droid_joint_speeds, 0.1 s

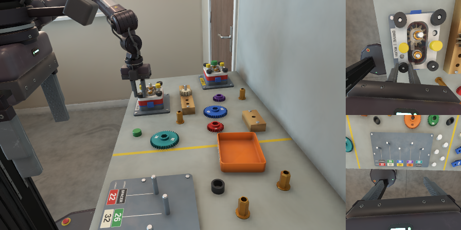R joints 14 137 -9 117 -74 44 113, 340 -438 313, 0 0 -100, 0 -100 0, 110. L joints 112 42 -125 113 -65 7 -127, 435 188 85, 0 0 -100, 97 -25 0, 25. Torso joints 766. Base. Camera 483 -712 470, 8 87 -49, 99 -14 -9

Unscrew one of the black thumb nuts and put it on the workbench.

[0.00, 0.00, 0.00, 0.00, 0.00, 0.00, 0.00, 0.00, -0.23, 0.08, 0.30, -0.05, -0.22, -0.09, 2.17, 0.85, 0.000, 0.000, 0.000, 0.00]
